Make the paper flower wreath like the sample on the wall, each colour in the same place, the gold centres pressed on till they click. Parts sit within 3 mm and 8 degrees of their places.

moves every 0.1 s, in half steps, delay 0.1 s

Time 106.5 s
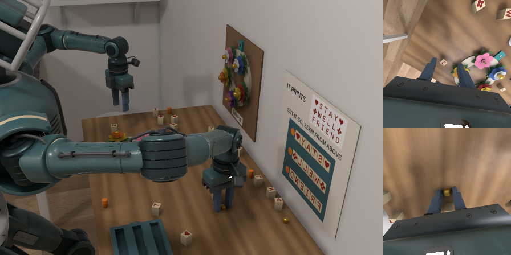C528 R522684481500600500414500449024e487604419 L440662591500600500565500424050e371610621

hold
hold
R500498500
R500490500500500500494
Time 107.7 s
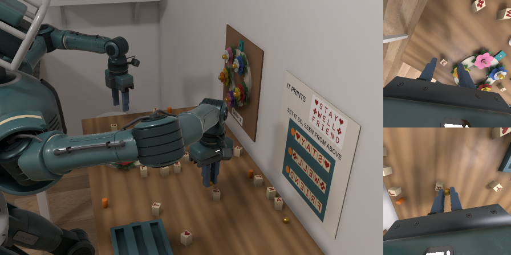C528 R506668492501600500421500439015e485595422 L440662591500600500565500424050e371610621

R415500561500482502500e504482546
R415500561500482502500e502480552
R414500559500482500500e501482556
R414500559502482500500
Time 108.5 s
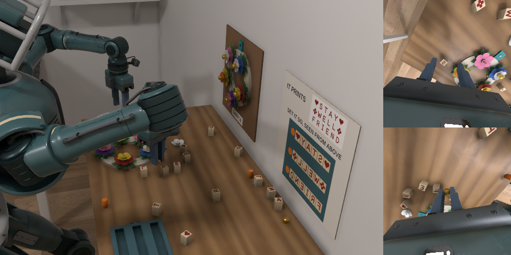C528 R469668518500600500440500420015e485589448 L440662591500600500565500424050e371610621

R416500557500484500500e480488578
R424500554500488502500e480494572
R436502547502490502500
R453502536502492500500
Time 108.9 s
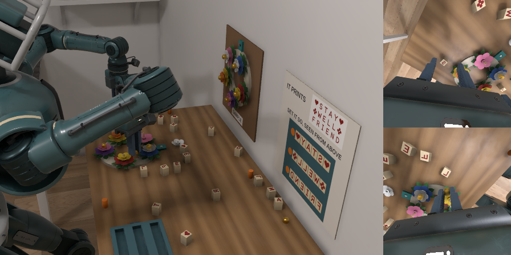C528 R455668528500600499447499415015e481588464 L440662591500600500565500424050e371610621

R466504523500494500500
R483506511
R494508504
R500506500
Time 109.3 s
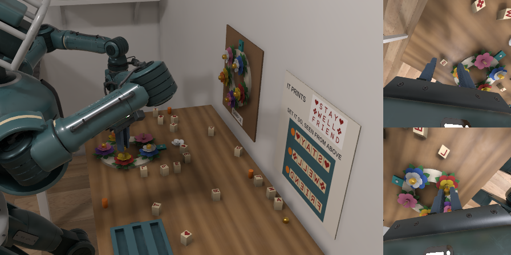C528 R448670533500600500450500413015e479589469 L440662591500600500565500424050e371610621

hold
hold
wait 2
R500508500
R500514500
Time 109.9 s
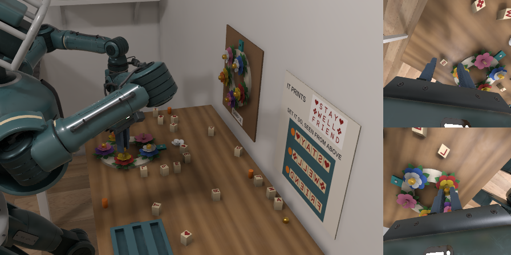C528 R448670533500600500450500413015e479589469 L440662591500600500565500424050e371610621

R500514500
R500512500
R500512500
R500512500
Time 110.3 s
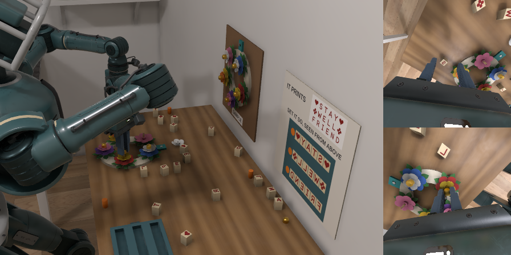C528 R448673533500600500450500413015e480590470 L440662591500600500565500424050e371610621

R500512500
R500512500
R500512500
R500516500
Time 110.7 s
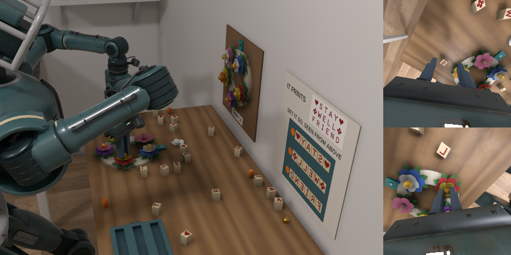C528 R448675533500600500450500413015e480591471 L440662591500600500565500424050e371610621

hold
hold
R500506500
R500498500
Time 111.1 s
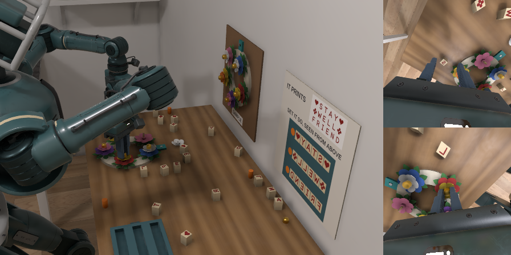C528 R448675533500600500450500413015e480591471 L440662591500600500565500424050e371610621

R502496500
R502494500
R500494500
hold
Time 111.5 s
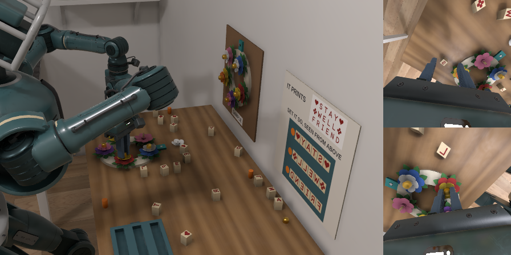C528 R448675533500600500450500413015e480591470 L440662591500600500565500424050e371610621

hold
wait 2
R500502500
R500504500500500500510
R500504500502500500509
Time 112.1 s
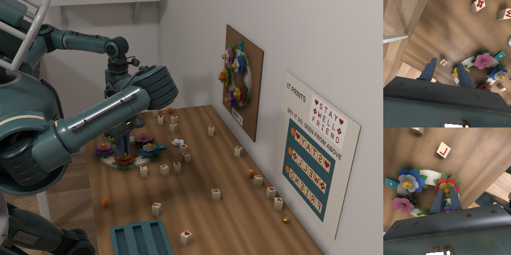C528 R448675533500600500450500413022e480591471 L440662591500600500565500424050e371610621

hold
R500500500500500500500
R500498500 L502500500
R500488500 L510502495
